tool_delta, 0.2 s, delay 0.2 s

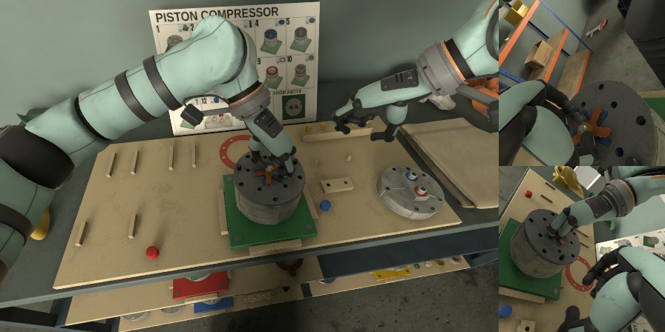R 177 261 269, 0 100 0, -95 0 32, 18, tips 14 18 90, 14 61 91, 5 37 63. L 38 324 247, 0 100 0, -83 0 55, 3, tips 15 -27 90, 15 -49 91, 6 -37 54. Base. Head -1 37. Camera 459, 0 78 63, 100 0 0

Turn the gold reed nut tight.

R500501500500500500501t500500500i500500500m500500500 L500503500499500422504t500502500i499496500m500501501 B500500500
